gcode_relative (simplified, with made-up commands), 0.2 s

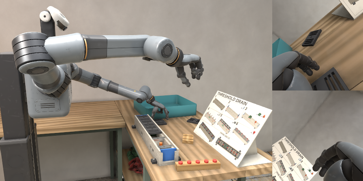R 588 -343 426, 45 22 -87, 79 37 50, 31, tips 17 23 124, 26 71 124, 6 70 124, -13 40 66. L 700 324 35, 2 0 -100, -100 0 -2, 91, tips 17 7 123, 29 -101 124, 6 -100 124, -13 -40 66. Base. Camera 199 -1109 565, 22 95 -21, 97 -22 0

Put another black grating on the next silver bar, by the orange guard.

T2 G91 G1 X0.1 Y0.0 Z-4.7 A0.0 B0.0 C0.0 S90.5
